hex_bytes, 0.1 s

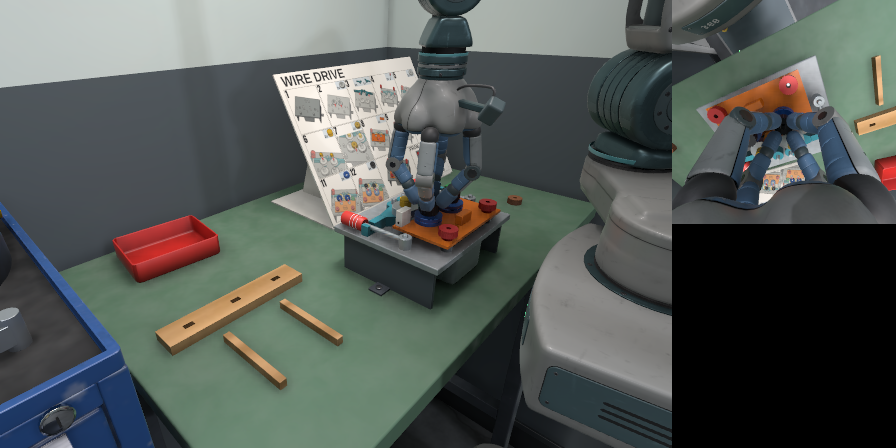R 130 232 545, 0 100 0, -93 0 37, 17, tips 0 -18 158, 18 0 157, 0 18 158, -18 0 157. Base. Camera 364, -1 45 89, 100 1 0

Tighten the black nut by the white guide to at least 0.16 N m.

8008008008007FDAAFE40800800800800800800800800800800800800800800800
